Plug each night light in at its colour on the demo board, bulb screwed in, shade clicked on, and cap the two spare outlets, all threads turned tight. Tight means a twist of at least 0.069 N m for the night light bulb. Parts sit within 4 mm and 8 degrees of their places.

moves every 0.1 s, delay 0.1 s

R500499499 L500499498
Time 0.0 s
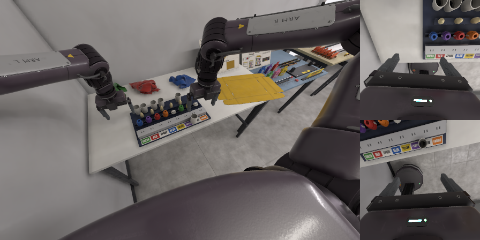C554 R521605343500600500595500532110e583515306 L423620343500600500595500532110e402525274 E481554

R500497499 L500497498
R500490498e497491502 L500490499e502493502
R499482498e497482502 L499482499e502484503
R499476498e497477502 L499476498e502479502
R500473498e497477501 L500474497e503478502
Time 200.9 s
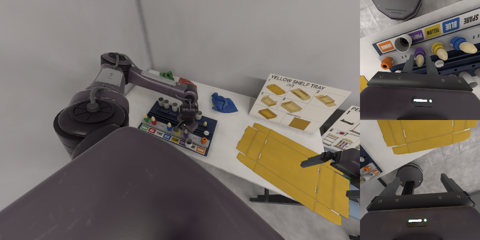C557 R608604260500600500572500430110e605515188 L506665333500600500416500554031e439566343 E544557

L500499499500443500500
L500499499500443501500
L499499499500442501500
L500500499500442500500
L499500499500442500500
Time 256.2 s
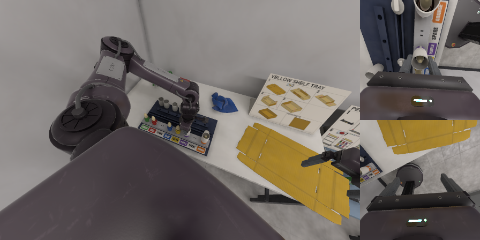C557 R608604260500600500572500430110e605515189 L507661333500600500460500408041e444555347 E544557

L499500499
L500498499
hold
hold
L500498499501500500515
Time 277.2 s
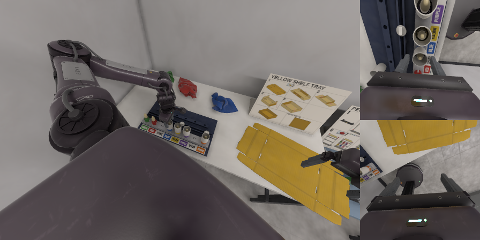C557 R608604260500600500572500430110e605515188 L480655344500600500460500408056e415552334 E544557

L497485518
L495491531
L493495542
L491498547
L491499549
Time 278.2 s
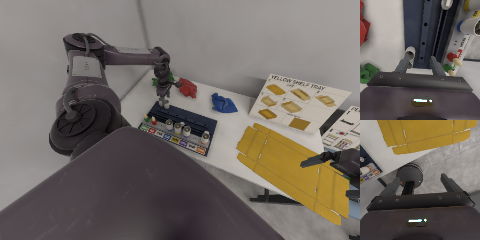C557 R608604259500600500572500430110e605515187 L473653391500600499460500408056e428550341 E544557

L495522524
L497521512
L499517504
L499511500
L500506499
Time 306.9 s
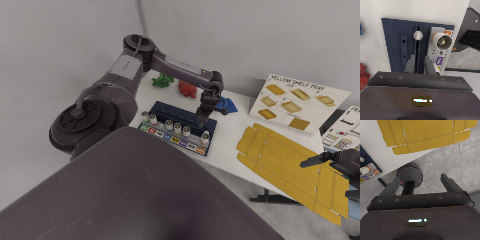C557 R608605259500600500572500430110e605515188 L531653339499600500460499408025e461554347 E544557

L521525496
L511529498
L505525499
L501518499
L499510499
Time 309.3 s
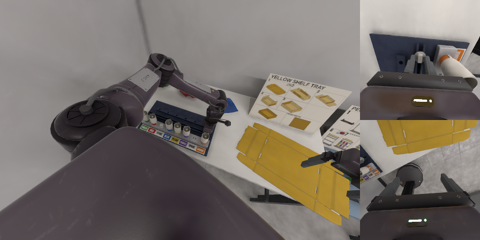C557 R608604260500600500572500430110e605515187 L539676337500600500460500408025e477567343 E544557

L499499500500500500475
hold
hold
hold
hold
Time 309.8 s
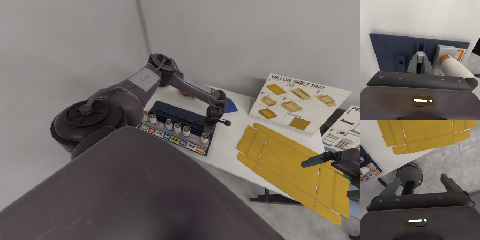C557 R608604260500600500572500430110e605515187 L539676337500600500460500408011e477567343 E544557

hold
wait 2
L499495499e504496500
L499488499e500491502
L498478499
L494471497
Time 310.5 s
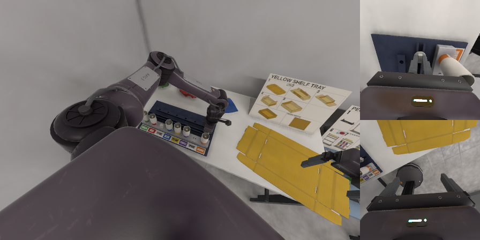C557 R608604259500600500572500430110e605515187 L539674337500600500460500408011e477565344 E544557

L487470494
L479474489
L469483484500500500500
L463494481
L466505483e478500501
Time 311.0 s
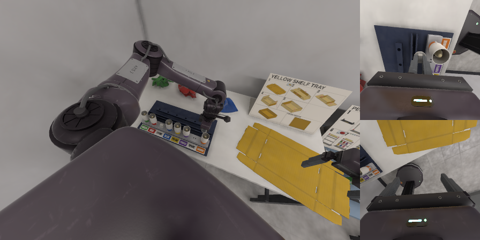C557 R608604260500600500572500430110e605515187 L531660333500600500460500408011e465558347 E544557

L475513487
L486517493
L493518496
L498513499
L499507499
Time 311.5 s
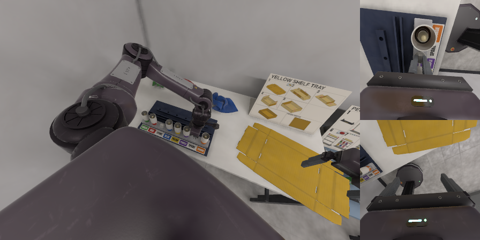C557 R608604260500600500572500430110e605515188 L519668327500600500460500408011e458561347 E544557

hold
L499500499
hold
hold
hold
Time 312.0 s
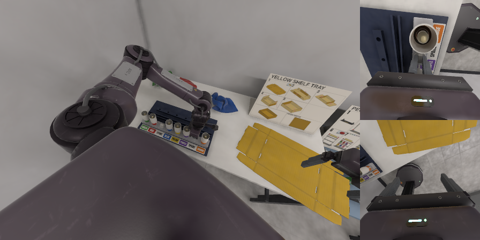C557 R608604260500600500572500430110e605515188 L519669327500600500460500408011e458562347 E544557

L500502499
L500504499
L499505499
L499504499
L499504500
L499505500
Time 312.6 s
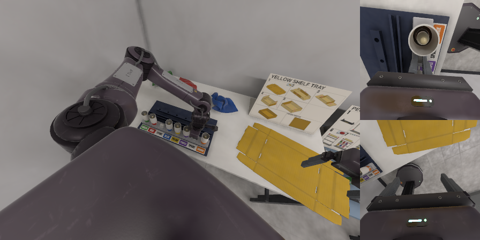C557 R608604260500600500572500430110e605515187 L519671327500600500460500408011e459563347 E544557

L499505499
L499505499
L499505500
L499505500
L499507500
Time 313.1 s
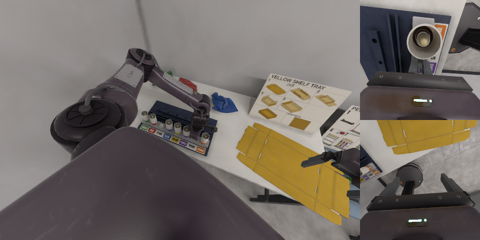C557 R608604260500600500572500430110e605515188 L519674327500600500460500408011e459564346 E544557

L499509500
L499509500
hold
L499506499
L499504500
L499501500
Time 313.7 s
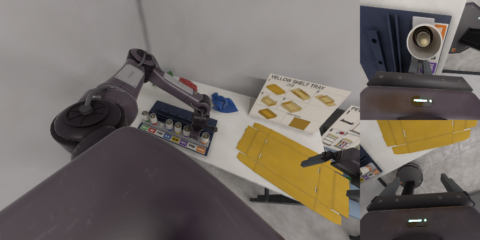C557 R608604260500600500572500430110e605515189 L520674328500600500460500408011e460565347 E544557

L499499499
hold
hold
L500499499500500500514
hold
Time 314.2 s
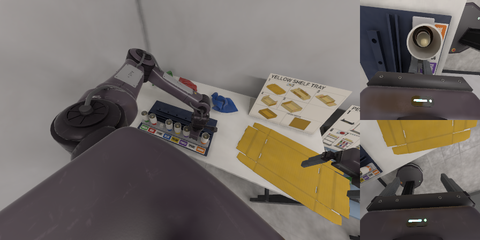C557 R608604260500600500572500430110e605515187 L519674327500600500460500408011e459564346 E544557

hold
hold
hold
L499499500
L499496500
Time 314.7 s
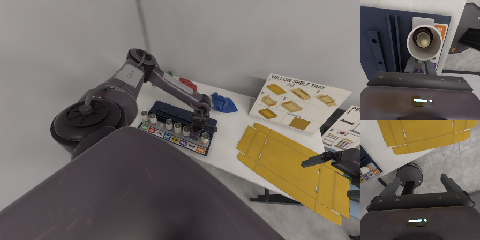C557 R608604260500600500572500430110e605515187 L519674327500600500460500408025e459564346 E544557

L499492500
L499483499e499489502
L499472499
L499461499
L499452499
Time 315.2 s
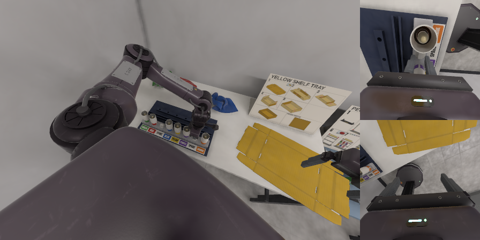C557 R608604260500600500572500430110e605515187 L519666327500600500460500408025e458560347 E544557

L497448500
Re500499503 L493447501e487472500
L486452502e485466498
L480461503e479467496
L478473503e477475495
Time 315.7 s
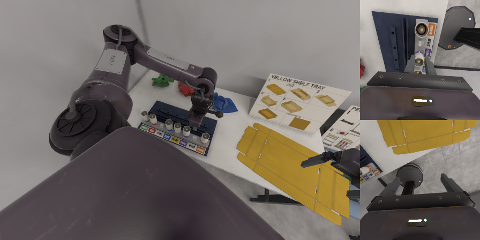C557 R608604260500600500572500430110e605515188 L516639328500600500460500408025e449546347 E544557

L480483503e480486495
L485490503e486495496
L491494502
L495497500
hold
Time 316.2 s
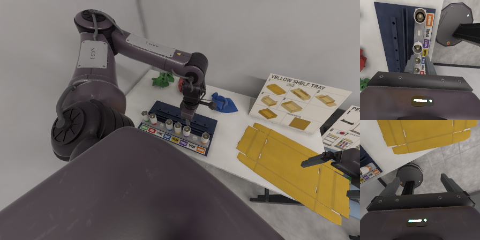C557 R608604260500600500572500430110e605515188 L508630330500600500460500408025e439539344 E544557

L499500499
hold
hold
hold
L499499499
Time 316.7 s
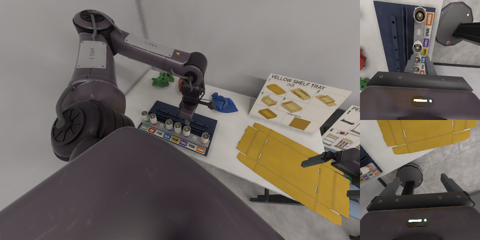C557 R608604260500600500572500430110e605515188 L507630330500600500460500408025e438539344 E544557

hold
hold
hold
hold
hold
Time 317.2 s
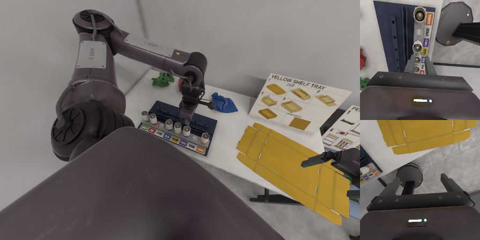C557 R608604260500600500572500430110e605515188 L507630330500600500460500408025e438539344 E544557

done
